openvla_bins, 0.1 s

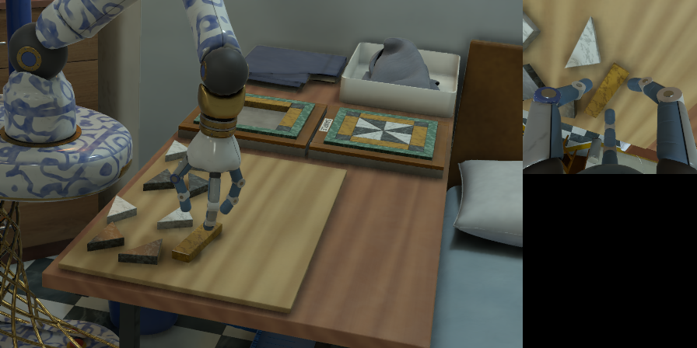R -92 62 1468, -14 89 44, 92 28 -27, 59, tips 0 -37 147, 33 19 147, -32 19 146. Base. Camera 723, 7 -91 -40

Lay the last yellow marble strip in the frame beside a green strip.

128 132 126 128 128 128 106 128 128 128 128 128 128 128 128 128 128 128 128
